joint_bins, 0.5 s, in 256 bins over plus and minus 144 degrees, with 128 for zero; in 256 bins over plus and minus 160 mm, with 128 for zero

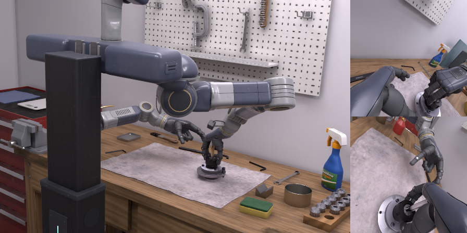R joints 42 91 -115 90 -64 33 139, 484 -101 76, 0 -1 -100, 32 95 -1, 46, tips 11 16 124, 24 77 125, 6 76 125, -10 40 63, -21 39 57. L joints 44 38 -65 79 92 -54 7, 524 20 118, -27 -84 -47, -95 30 0, 93, tips 15 7 124, 24 -101 125, 7 -101 125, -10 -40 66, -22 -39 59. Torso joints 681. Base. Camera -932 -956 677, 78 57 -26, 60 -80 4

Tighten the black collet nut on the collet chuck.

129 124 133 125 128 136 119 140 128 126 128 128 130 128 128 130 128 128 128 128 128 128 128 128 128 128 128 128 128 128 248 128 128 128 128 128 128 128 128 128 128 128 128 128 128 128 129 128 128 128
